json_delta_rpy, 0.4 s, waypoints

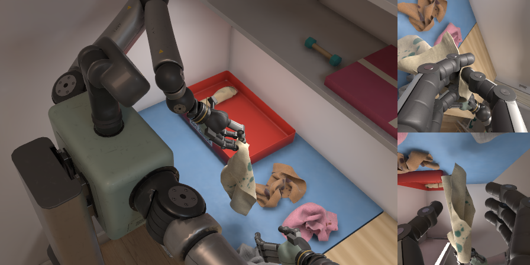R 378 -271 171, 10 86 -50, -99 9 -4, 59, tips 0 -39 145, 23 38 147, 0 38 146, -23 38 147. L 421 -51 363, 58 -45 -68, 46 -50 73, 0, tips 0 5 144, 23 4 144, 0 -11 149, -23 7 143. Base. Camera -212 -704 1349, 41 55 -73, 81 -59 1

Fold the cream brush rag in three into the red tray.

{"right": {"position": {"x": 0.0, "y": 0.2, "z": 0.1}, "thumb": {"thumb_x": 0.0, "thumb_y": -0.3, "thumb_z": 0.0}, "index": {"index_x": 0.0, "index_y": 0.4, "index_z": 0.0}, "middle": {"middle_x": 0.0, "middle_y": 0.4, "middle_z": 0.0}, "ring": {"ring_x": 0.0, "ring_y": 0.4, "ring_z": 0.0}}, "left": {"position": {"x": 0.0, "y": 0.1, "z": 0.0}, "rotation": {"roll": 0.0, "pitch": 0.1, "yaw": 0.0}, "thumb": {"thumb_x": 0.0, "thumb_y": -13.1, "thumb_z": -7.0}, "index": {"index_x": 0.0, "index_y": 0.3, "index_z": -0.2}, "middle": {"middle_x": 0.0, "middle_y": 15.5, "middle_z": -6.0}, "ring": {"ring_x": 0.0, "ring_y": 0.7, "ring_z": -0.3}}, "base": {"forward": -0.1, "left": -0.1, "turn_left": 0.0}}
